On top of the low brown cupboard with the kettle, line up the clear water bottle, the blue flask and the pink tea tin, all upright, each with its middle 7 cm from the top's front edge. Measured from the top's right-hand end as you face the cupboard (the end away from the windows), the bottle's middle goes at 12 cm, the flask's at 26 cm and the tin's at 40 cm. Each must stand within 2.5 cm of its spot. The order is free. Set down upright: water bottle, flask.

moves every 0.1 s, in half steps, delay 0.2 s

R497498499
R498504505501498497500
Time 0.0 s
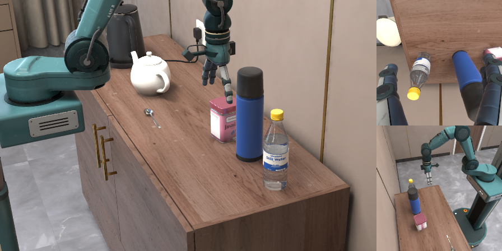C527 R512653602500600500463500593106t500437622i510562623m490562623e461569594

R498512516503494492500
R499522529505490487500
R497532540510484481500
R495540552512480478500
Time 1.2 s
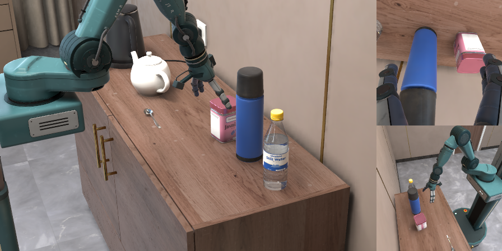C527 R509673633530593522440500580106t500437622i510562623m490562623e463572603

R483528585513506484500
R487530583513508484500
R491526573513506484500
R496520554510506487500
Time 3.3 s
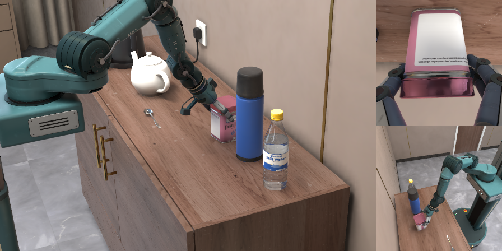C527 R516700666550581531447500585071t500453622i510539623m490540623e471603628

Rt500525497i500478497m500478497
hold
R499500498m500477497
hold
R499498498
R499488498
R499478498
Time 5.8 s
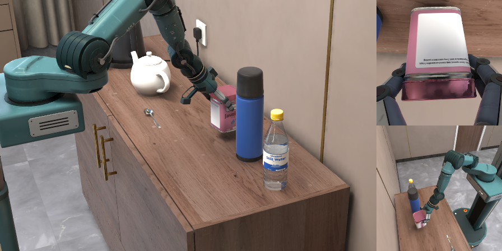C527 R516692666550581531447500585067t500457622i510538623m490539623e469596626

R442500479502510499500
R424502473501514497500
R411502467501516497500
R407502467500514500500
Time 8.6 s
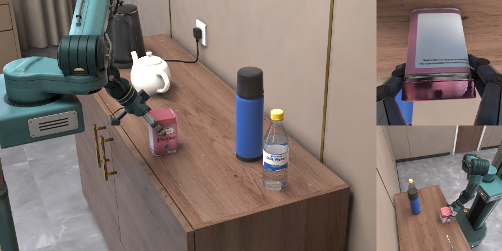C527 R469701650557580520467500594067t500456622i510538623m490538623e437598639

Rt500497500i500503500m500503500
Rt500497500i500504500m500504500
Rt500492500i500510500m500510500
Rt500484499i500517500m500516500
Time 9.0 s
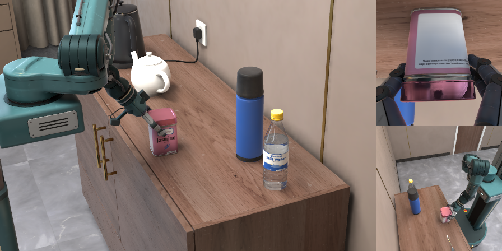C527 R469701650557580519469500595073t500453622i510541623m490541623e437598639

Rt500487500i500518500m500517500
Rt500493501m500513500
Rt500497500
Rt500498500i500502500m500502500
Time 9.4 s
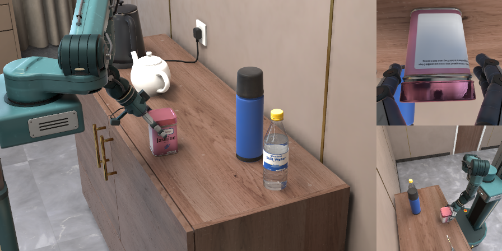C527 R469701650557580519469500595097t500442622i510553624m490553624e437598639

hold
hold
R499496498
R502488499
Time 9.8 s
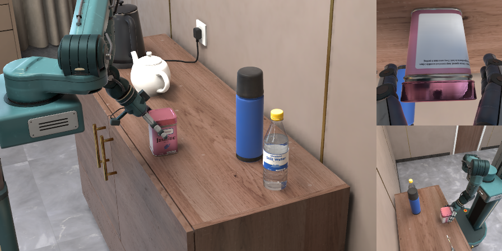C527 R469701650557580519469500595106t500436622i510563623m490563624e437598639

R502470499500502496500
R506450500501502493500
R517428499503506490500e501444465
R529414492504512488500e504436442
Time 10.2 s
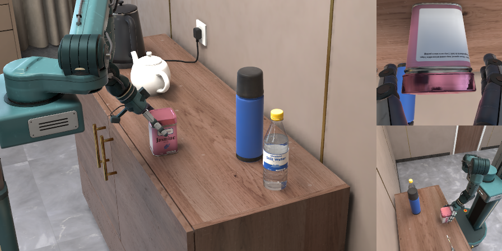C527 R470698650558579519469500595106t500436622i510563623m490563624e436596639

R546418475504516488500e515446436
R561434458502520488500e523460430
R570454443503522490500
R573472431501522493500
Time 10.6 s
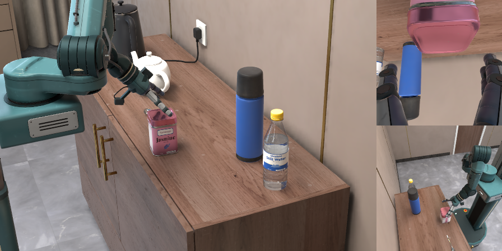C527 R476681648565574516476500597106t500436622i510563623m490563624e438583628

R573484425500520496500
R571492419500520496500
R569498416501518497500
R567500416499516498500
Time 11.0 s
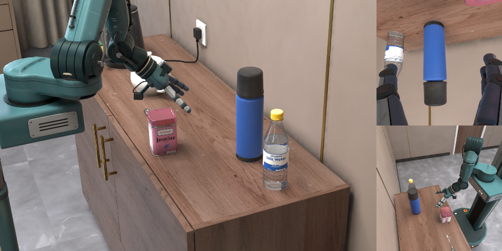C527 R492674634571571506492500600106t500436622i510563623m490563624e446579615

R568502418499516498500e537510444
R571502421501516497500e539512447
R576502426501514497500
R577500434499512498500
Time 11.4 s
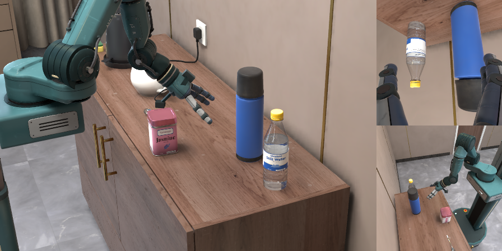C527 R508675616572570496505500600106t500436622i510563623m490563624e455580604

R572500449498510496500
R562500466500508496500
R544498482500506496500
R527496493
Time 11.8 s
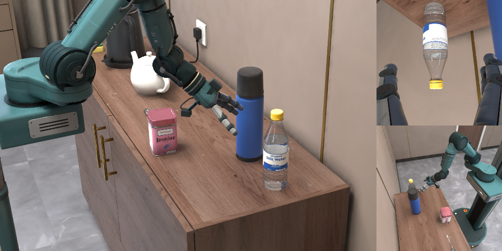C527 R524675602572569490514500599106t500436622i510563623m490563624e464583595

R510498498499502498500
hold
R498498501
hold
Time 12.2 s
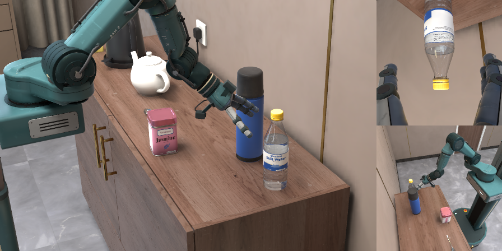C527 R531675599573567487517500599106t500436622i510563623m490563624e468585594

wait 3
R496500502
hold
R498498501
hold
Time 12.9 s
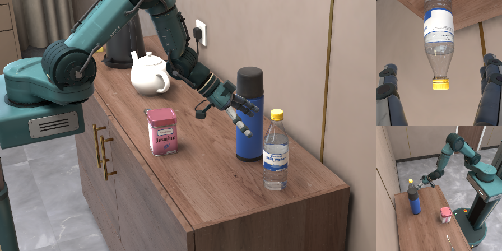C527 R531675600573567487517500599106t500436622i510563623m490563624e468585594

hold
R518516497t500509500i500491500m500492500
R538536493t500513500i500488500m500488500
R550548490i500489499m500490499
R554552489t500509499i500490499m500491499
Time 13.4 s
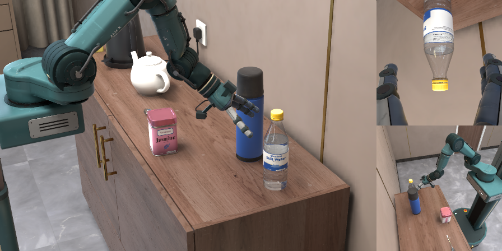C527 R533676599573567487517500598106t500438623i510561624m490561624e469587595

R546546490t500507500i500489500m500490500
R536534494t500506500i500488500m500489500
R522520495t500506500i500488500m500489500
R510508498t500506500i500488500m500489500
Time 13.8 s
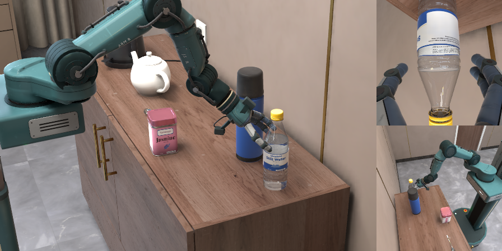C527 R544687598573567487517500598080t500452622i510546623m490547623e478598595

R502502499t500507500i500490500m500489500
Rt500508500i500501500m500495500
Rt500498500m500495500
Rt500502500i500495499m500496499
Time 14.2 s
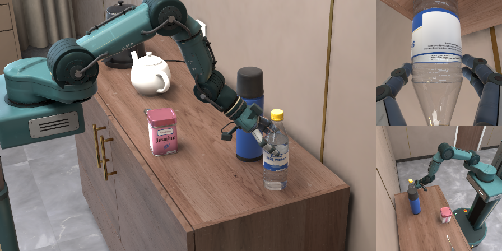C527 R548690597573567487517500599061t500458622i510534623m490534624e481601594

Rt500512499i500486498m500487498
Rt500524497i500479497m500481496
Rt500526496i500480497m500481496
R497498499t500528494i500478496m500479495
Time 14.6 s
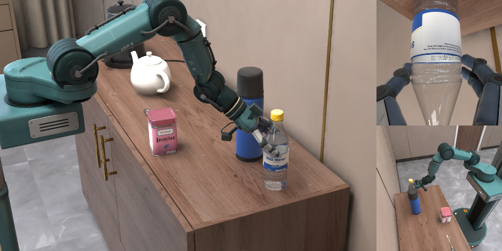C527 R548690597573567487517500599058t500459622i510533623m490531623e481601594

R497492499i500478495m500479495
R497482499
R498470501i500477495m500478495
R498464501
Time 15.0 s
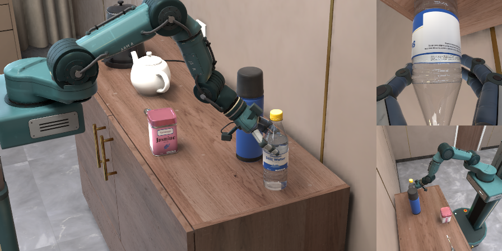C527 R548690597573567487517500599054t500463622i510532623m490530623e481601594

R496462500
R497466499
R498478501
R498490501
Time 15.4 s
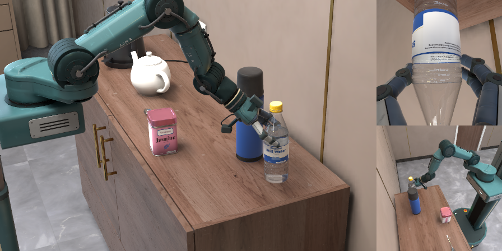C527 R548684597573567487517500599054t500463622i510532623m490530623e479596593

hold
hold
hold
R481496495500504500500e490500497
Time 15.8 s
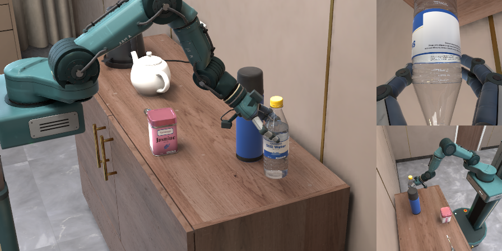C527 R548681597573567487517500599053t500463622i510532623m490530623e478594593

R460498493500508500500
R438498486500514500500
R424500484501518502500
R412500480501520502500
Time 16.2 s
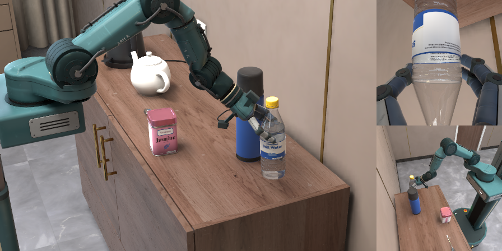C527 R545681596573567486519500598053t500463622i510532623m490530623e476593593

R405502478500522500500
R402504477500520500500
R403508479499518503500e467494520
R404514481499516503500
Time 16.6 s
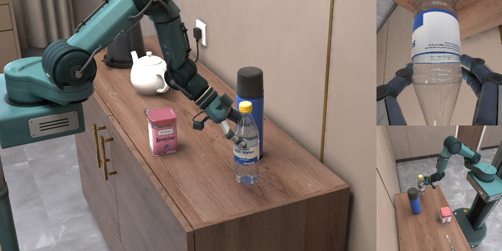C527 R526682592569568476534499594053t500463622i510532623m490530623e470589596

R410520481500512500500
R431526485500508500500
R453528491
R475522497
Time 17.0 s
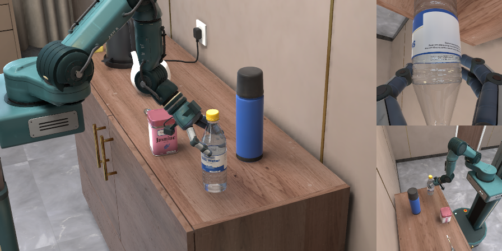C527 R508684588566568469543500590053t500463622i510532623m490530623e464589602

R490512497501502502500
R497504499
R497500499
hold
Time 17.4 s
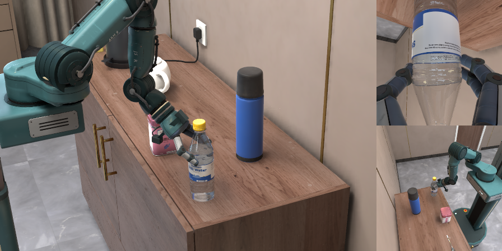C527 R500690586565569467546500589053t500463622i510532623m490530623e463594605

hold
R497498499
hold
hold
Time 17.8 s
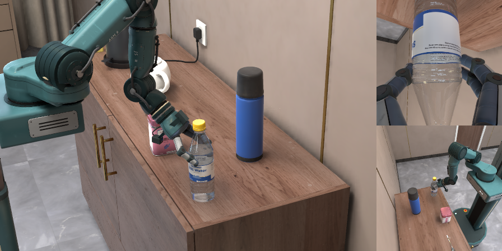C527 R500690586565569467546500589053t500463622i510532623m490530623e463594605

hold
hold
hold
hold
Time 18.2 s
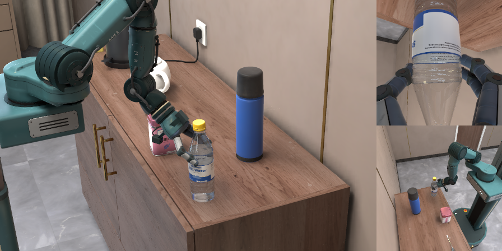C527 R500690586565569467546500589053t500463622i510532623m490530623e463594605

hold
R497500499500502500500t500518497i500484497m500485497
R498502501500506500500t500505500i500495500m500495500
Rt500499500i500501500m500501500
Rt500498500i500502500m500502500
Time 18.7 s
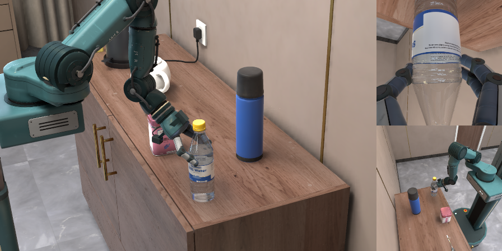C527 R500690586564569467546500589053t500463622i510532623m490530623e463594605

Rt500498500i500503500m500503500
Rt500497500i500505500m500505500
Rt500488500i500515500m500518499
Rt500480500i500521500m500525499
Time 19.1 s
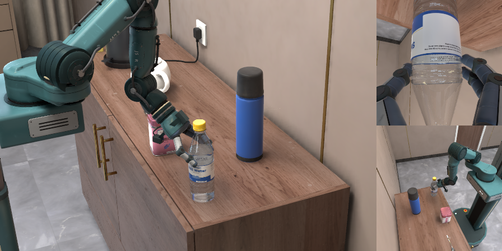C527 R500691586564569465548500588060t500459622i510535623m490533624e464594606

Rt500482500i500523499m500526499
Rt500490500i500516499m500516499
R496498500499500498500t500496500
R493496503t500498500m500501500
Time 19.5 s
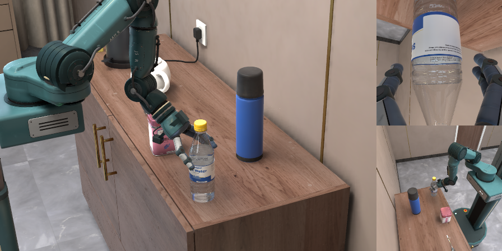C527 R500691586564569465548500588093t500444622i510551624m490552624e464594606

R481488512499502498500
R470480523498504496500e472486531
R464470543495504493500e452480541
R465460562494500492500e439476542
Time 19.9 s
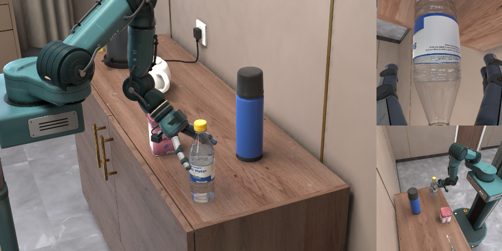C527 R498689588564568465549500587106t500437622i510563623m490563623e462593608

R480458577495494493500e449474534
R499458582497490493500
R517462584497486493500
R530466585497482493500
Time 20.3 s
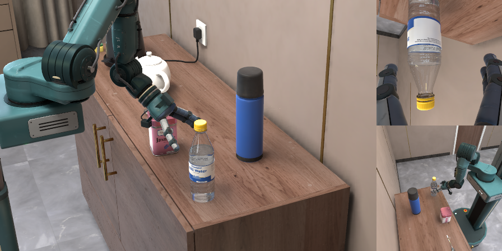C527 R492682600568564463548500588106t500436622i510563623m490563623e451588616

R540468583498480494500
R548470580498480494500
R553472576498478494500
R555474571500478494500
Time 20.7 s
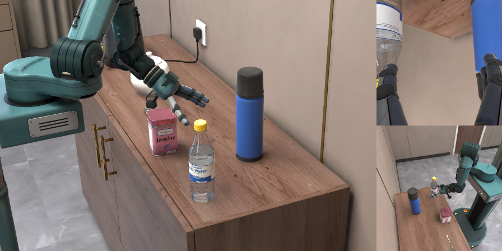C527 R498674619575560470537500593106t500436622i510563623m490563623e449585621

R554476558500482494500
R549478545500486496500
R536484529500492496500
R521488515501494497500
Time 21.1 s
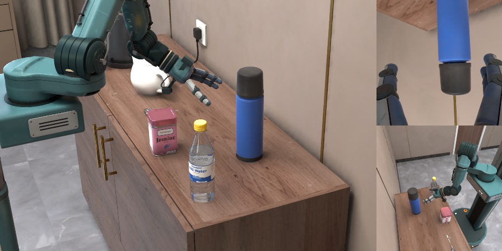C527 R510668635580556481523500597106t500436622i510563623m490563623e453584624

R509494507
hold
hold
R498498496
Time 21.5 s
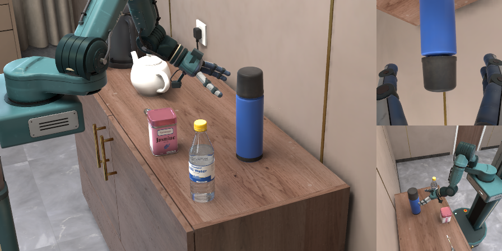C527 R516666640582555484519500598106t500436622i510563623m490563623e455584624

hold
R507504495t500507500i500493500m500493500
R527518491t500512500i500487500m500487500
R547532489t500511500i500488500m500488500
R559540487t500510500i500489500m500489500
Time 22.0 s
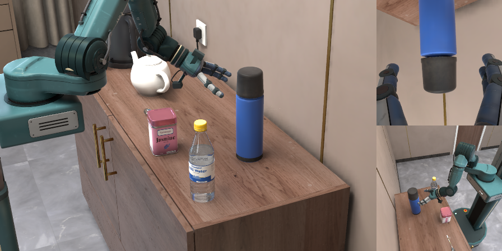C527 R516666640582555485518500598106t500438622i510561623m490561623e456585624

R561540486t500507500i500489500m500488500
R550534486t500506500i500488500m500488500
R537524489t500505500i500489500m500489500
R521512494t500506500i500491500m500495500
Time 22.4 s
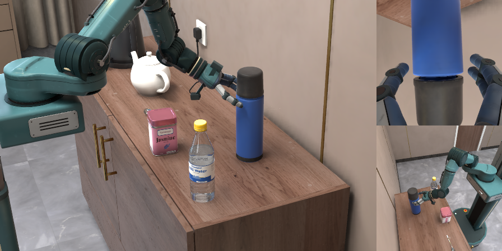C527 R530676637582555484519500598077t500453623i510544623m490543623e465593624

R509506496t500507500i500501500m500501500
Rt500505501i500494500m500494500
Rt500516499i500484498m500484498
Rt500527497i500474496m500475496
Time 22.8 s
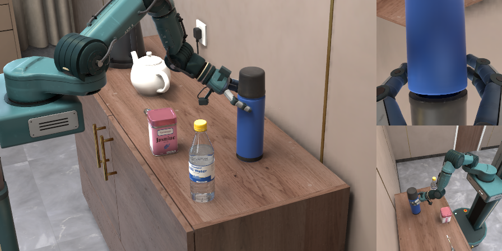C527 R534678636582555485519500598069t500456623i510540623m490539623e469597623

Rt500528496i500477496
Rt500533494i500473495m500474495
Ri500474495
R498496496
R498486496e494496490
R499474498
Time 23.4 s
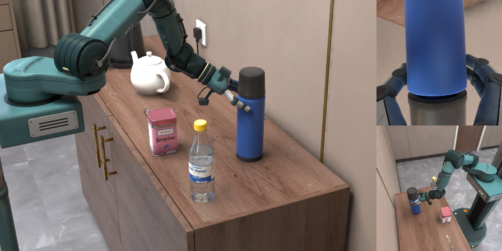C527 R534678636582555485519500598065t500457623i510536623m490536623e469597623

R499462498
R497460499
R496468500
R497478499
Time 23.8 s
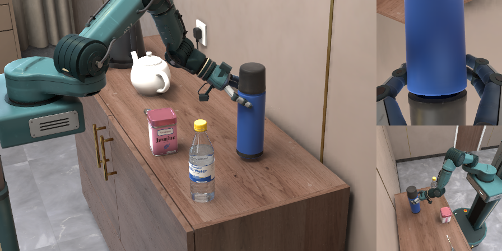C527 R534675636582555485518500598065t500457623i510536623m490536623e467594621

R499488498
hold
hold
hold
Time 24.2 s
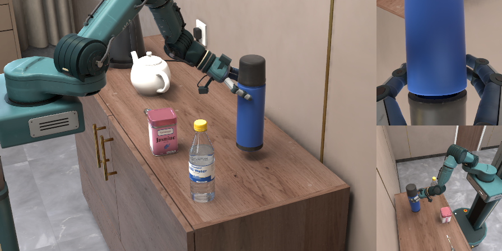C527 R534669636582555485518500598065t500457623i510536623m490536623e466590620

R497496497
R498496494
hold
hold
